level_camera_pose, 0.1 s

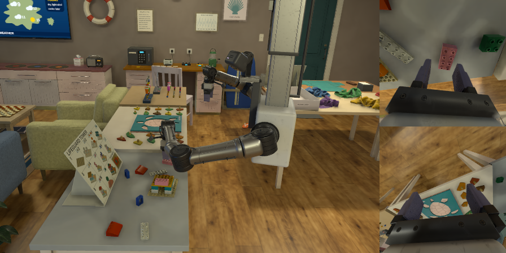R 138 540 1959, 0 100 0, -25 0 -97, 94. L -103 774 1561, 1 100 0, 37 0 93, 48. Base. Camera 832, 1 36 93, 100 -2 0
R534635740500600500475500403094 L474693640501600500537500593048 B500500500

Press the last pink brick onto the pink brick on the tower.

R535635740500600500475500403094 L474695642500600500538500592048
